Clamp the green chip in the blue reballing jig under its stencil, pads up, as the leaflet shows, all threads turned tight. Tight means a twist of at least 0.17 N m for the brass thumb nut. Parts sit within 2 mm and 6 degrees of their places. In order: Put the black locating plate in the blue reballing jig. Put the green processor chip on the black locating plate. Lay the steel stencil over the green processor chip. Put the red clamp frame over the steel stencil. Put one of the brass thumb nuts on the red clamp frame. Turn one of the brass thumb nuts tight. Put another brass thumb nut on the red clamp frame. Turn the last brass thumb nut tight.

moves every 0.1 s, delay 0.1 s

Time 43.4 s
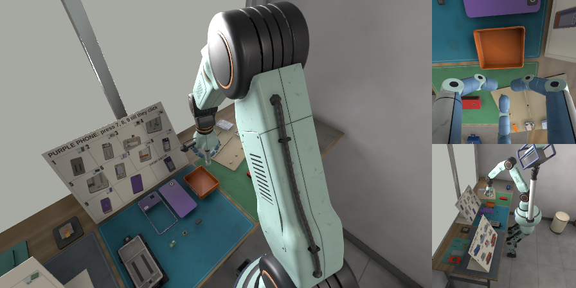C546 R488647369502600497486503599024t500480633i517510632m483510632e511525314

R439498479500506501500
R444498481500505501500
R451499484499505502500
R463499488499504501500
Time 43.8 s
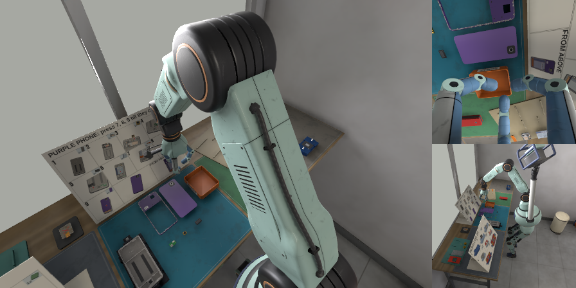C546 R462646360501600497495503600024t500480633i517510632m483510632e501527310

R478499493500502501500
R489500497500501501500
hold
hold
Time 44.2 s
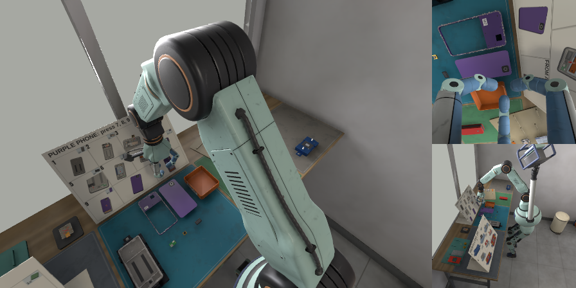C546 R451646356500600497499503600024t500480633i517510632m483510632e497529309

hold
B500501500
B500505500
B500511500
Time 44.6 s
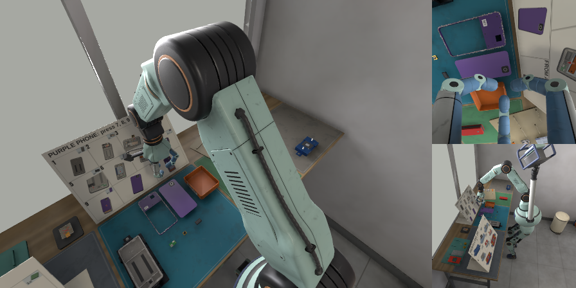C546 R451646356500600496499504600024t500480633i517510632m483510632e497529309

B499517500
B499522500
B499526500
B499529500
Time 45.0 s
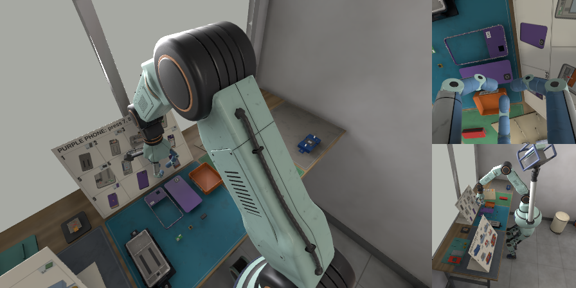C546 R451646356500600496499504600024t500480633i517510632m483510632e496529309

B499532500
B499534500
B499536500
B499536500
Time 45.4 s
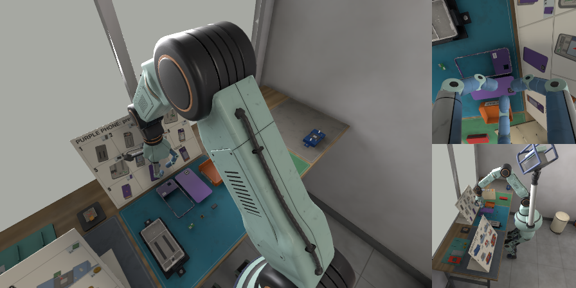C546 R451646356500600496499504600024t500480633i517510632m483510632e498529310

B499535500
B499533500
B499531500
B499528500
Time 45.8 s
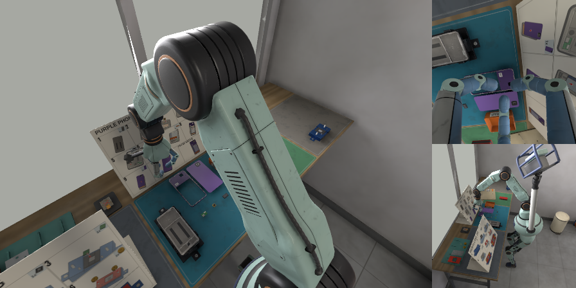C546 R451646356500600497499503600024t500480633i517510632m483510632e498529310

B499524499
B500519499
B500513500
B500508501
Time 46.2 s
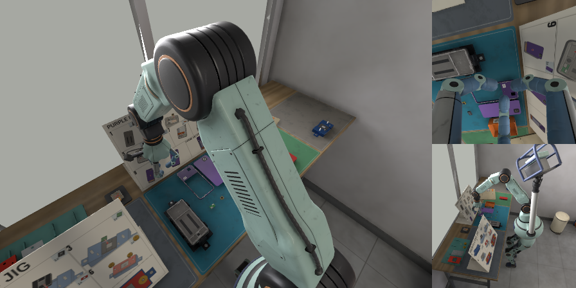C546 R451646356500600497499503600024t500480633i517510632m483510632e497529310

hold
hold
hold
hold
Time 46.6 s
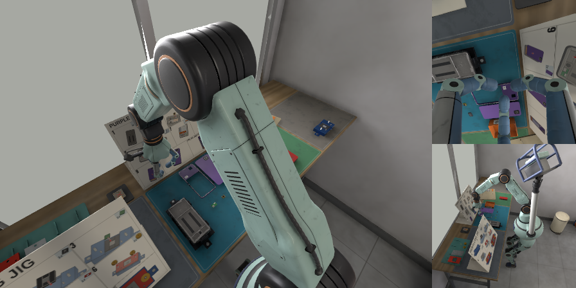C546 R451646356500600496499504600024t500480633i517510632m483510632e497529309

hold
R493500496500501500500
R485500491500502500500
R474500483501503500500
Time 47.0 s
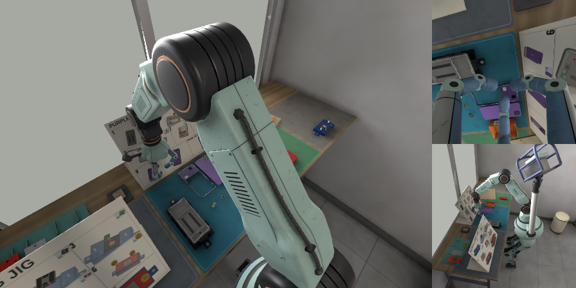C546 R449646355500600496500504600024t500480633i517510632m483510632e496530309

R463500477501504500500
R455500472501506500500
R451501470501507500500
R450503469500507500500
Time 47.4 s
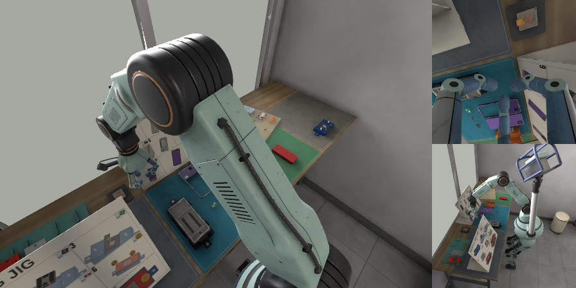C546 R429646343500600498509502600024t500480633i517510632m483510632e487533304

R450506469500508500500
R449509468501508501500
R450511469501509501500
R452514470501509501500
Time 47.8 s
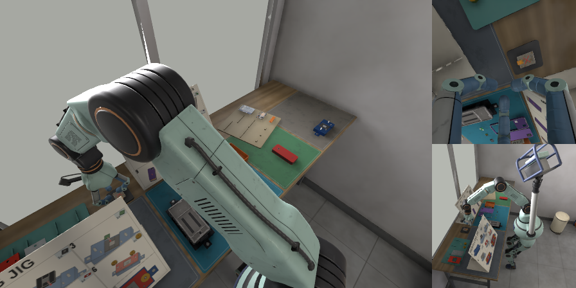C546 R410649331501600499519501598024t500480633i517510632m483510632e477539300

R451518470501510501500
R452521470501510501500
R454523471501511501500
R457522473501511501500
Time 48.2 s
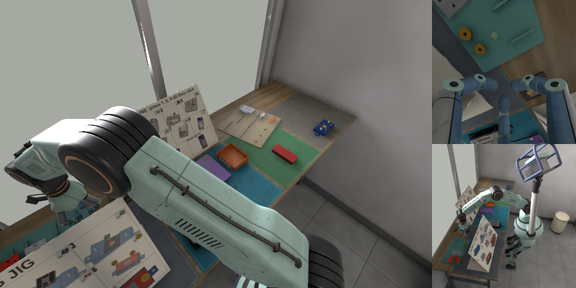C546 R389657318501600500534499594024t500480633i517510632m483510632e464553295

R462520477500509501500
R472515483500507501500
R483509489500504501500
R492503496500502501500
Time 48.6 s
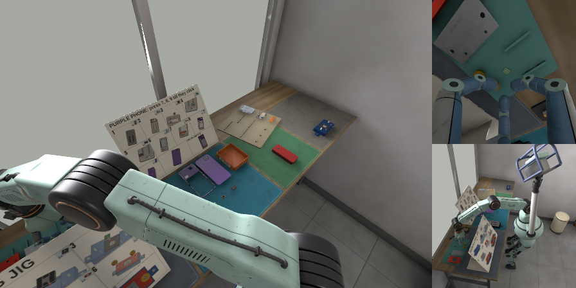C546 R374664308501600501546499589024t500480633i517510632m483510632e453572289

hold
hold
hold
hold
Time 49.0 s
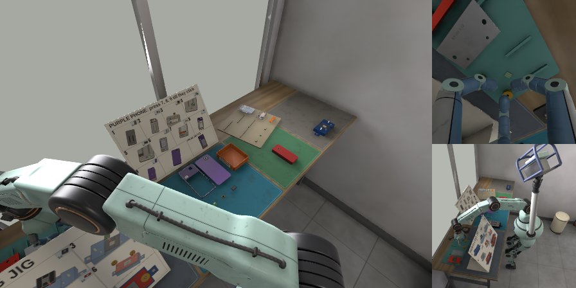C546 R373665308500600501547499588024t500480633i517510632m483510632e452572289

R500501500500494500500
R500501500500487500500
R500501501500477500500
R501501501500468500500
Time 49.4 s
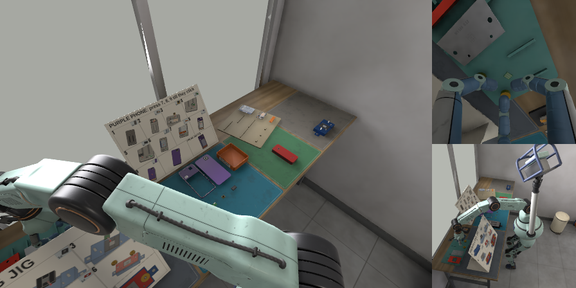C546 R373665308500600501535499594024t500480633i517510632m483510632e452572289

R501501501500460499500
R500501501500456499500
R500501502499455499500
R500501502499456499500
